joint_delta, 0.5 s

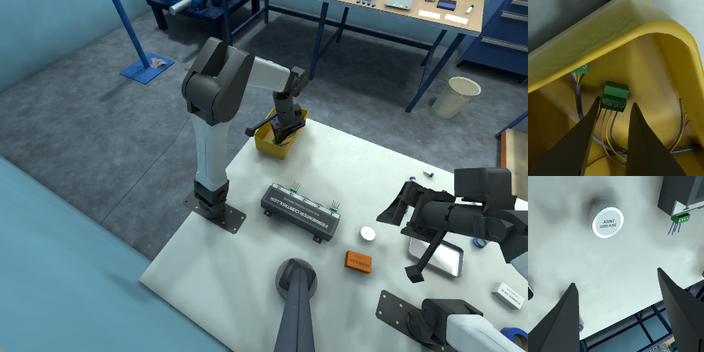R joints 29 -34 138 46 78 25, 219 -153 97, 34 41 -85, -18 91 37, 75. L joints 9 16 109 44 85 -31, 394 256 20, 18 -12 -98, 64 77 2, 30. Camera -100 34 631, 46 26 -85, 49 -87 0

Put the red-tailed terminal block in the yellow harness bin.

L512433421627506592500
